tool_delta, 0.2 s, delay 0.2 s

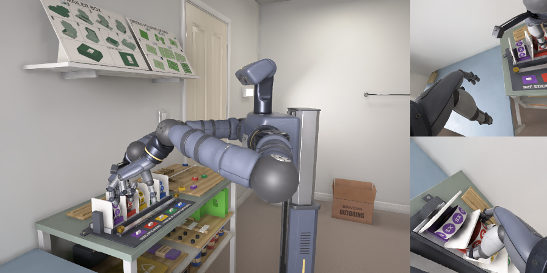R -325 400 1013, 8 98 16, -90 0 44, 71, tips 15 1 124, 24 88 126, 6 87 125, -10 42 56, -22 42 51. L -198 300 736, 0 100 0, 100 0 2, 90, tips 15 6 124, 24 -99 125, 7 -99 125, -10 -40 66, -21 -39 60. Base. Camera 492, 0 16 99, 100 0 0

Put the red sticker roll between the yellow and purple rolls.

R503500513500500500485t501516501i500492500m500491499r500500501l501499501 L500500500500500500499t500500500i500500500m500500500r500500500l500500500 B500500500
